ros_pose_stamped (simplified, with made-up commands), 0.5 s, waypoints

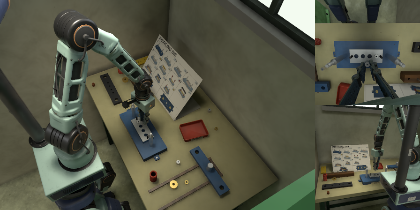R 360 86 117, 0 0 -100, -26 97 0, 16. Base. Camera 91 -506 1099, 30 52 -80, 88 -48 2
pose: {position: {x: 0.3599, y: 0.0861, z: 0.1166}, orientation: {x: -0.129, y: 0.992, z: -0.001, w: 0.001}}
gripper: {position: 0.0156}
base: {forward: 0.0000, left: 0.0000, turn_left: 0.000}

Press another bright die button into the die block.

pose: {position: {x: 0.3453, y: 0.0956, z: 0.0979}, orientation: {x: -0.129, y: 0.992, z: 0.001, w: -0.002}}
gripper: {position: 0.0000}
